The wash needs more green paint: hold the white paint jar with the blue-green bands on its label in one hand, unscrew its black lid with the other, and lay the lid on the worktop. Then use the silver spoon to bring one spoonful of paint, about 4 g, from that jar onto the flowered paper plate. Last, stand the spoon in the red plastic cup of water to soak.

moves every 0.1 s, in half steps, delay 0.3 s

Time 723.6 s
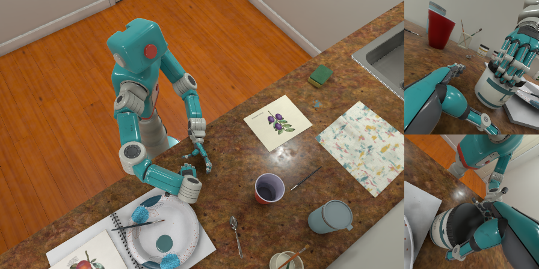C564 R484740325500600500485500599063t510488579i514573580m503571582r492570580l481567569e444706332 L490749340448519417415500553063t510523571i514414572m502414572r492414570l480418556e478747430

Rt502538500i500481503m500489502r500500501l500501499
Rt503548494i499474503m500486501r501494501
Ri499473502m500486500r501490501
Rt502548492i499468503m500480500l500498501
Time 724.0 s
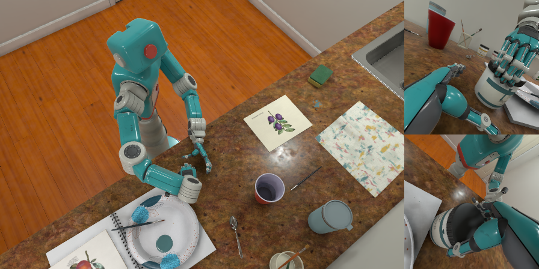C564 R484740325500600500485500599063t510492581i514572581m503571582r491568580l481566569e444706332 L490749340448519417415500553063t510523571i514414572m502414572r492414570l480418556e478747430

Rr501489501
hold
hold
R498500504500502500500t501550492m501482500r502491501
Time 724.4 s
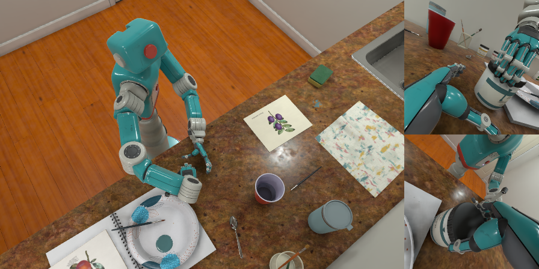C564 R484740325500600500485500599063t511495582i514571581m502571582r491568580l482564570e444706332 L490749340448519417415500553063t510523571i514414572m502414572r492414570l480418556e478747430

R498496507500506500500
R499496511500514500500
R499494517500524500500
R500494524499530498500t500551492i498470502
R501496526500534497500
